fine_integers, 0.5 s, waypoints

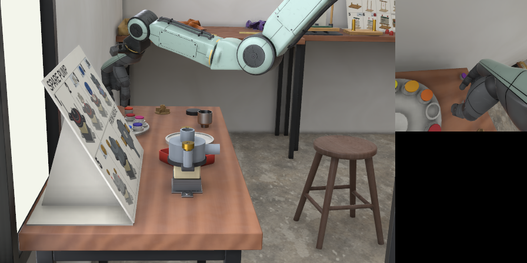R 729 -268 56, -5 -5 -100, 75 -66 0, 26, tips 19 25 148, 20 87 150, 8 53 88, -13 48 80. Base. Camera 331 1424 466, 9 -96 -28, -100 -10 2
72893,-26758,5580,28329,12900,-999,2551,1911,2539,14844,1966,8674,14997,828,5326,8811,-1334,4799,7975,0,0,0

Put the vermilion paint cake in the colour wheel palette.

70651,-31960,4260,29368,11306,-23,2514,1923,2535,14846,1958,8679,14994,825,5235,8958,-1336,4799,7987,21,-1,-1
